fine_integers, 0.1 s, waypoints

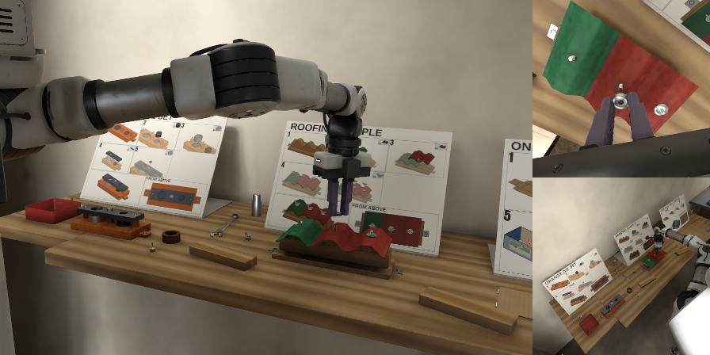R 745 -328 117, -1 1 -100, 81 -58 -1, 18. Base. Camera -138 -675 396, 84 50 -22, 52 -86 3
74495,-32812,11694,-27864,-14285,85,1849,0,0,0

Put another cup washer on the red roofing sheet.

74618,-32673,10864,-27889,-14252,121,45,50,-6,-1
